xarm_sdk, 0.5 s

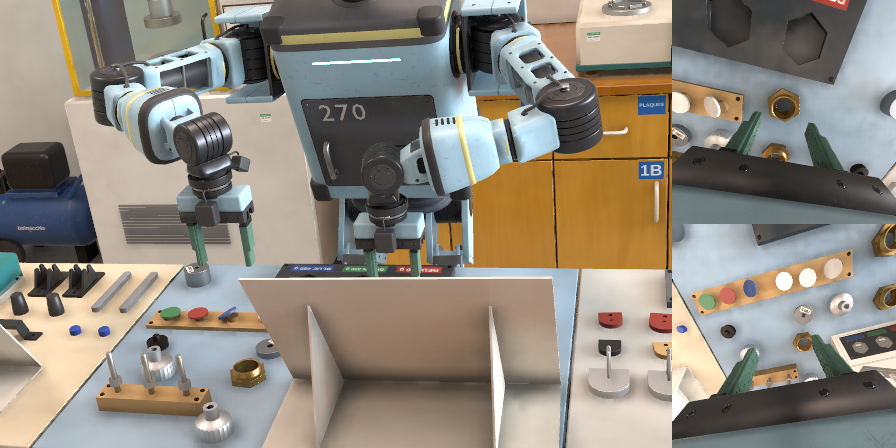R 546 -146 179, -1 0 -100, 0 100 0, 74. L 435 106 79, -1 0 -100, -1 100 0, 62. Base. Camera 1873 501 862, -87 -29 -41, -27 96 -12
right.set_servo_cartesian([545.7, -146.2, 179.4, -179.8, -0.7, -179.9])
right.set_gripper_position(574)
left.set_servo_cartesian([434.6, 106.1, 79.4, -179.9, -0.4, -179.6])
left.set_gripper_position(477)
base.move(0.0, 0.0, 0.0)

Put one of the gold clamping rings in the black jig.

right.set_servo_cartesian([612.2, -115.7, 87.8, -180.0, -0.7, -179.8])
right.set_gripper_position(497)
left.set_servo_cartesian([431.4, 105.1, 66.9, -179.8, -0.2, -179.6])
